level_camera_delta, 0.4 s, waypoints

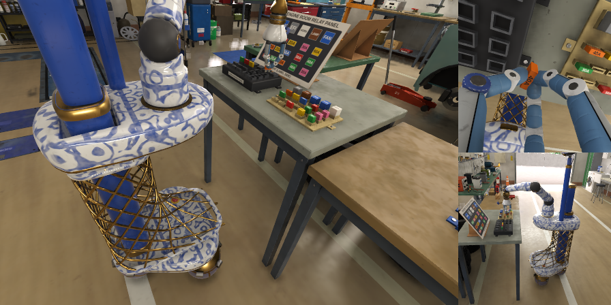R 186 285 928, 0 100 -1, 33 -1 -94, 2, tips 0 -17 145, 5 2 146, -5 2 146. Base. Camera 1254, 4 63 77, 100 -7 0

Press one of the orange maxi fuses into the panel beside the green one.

R477500539501462500529t500525485i468482469m533482468 B500500500
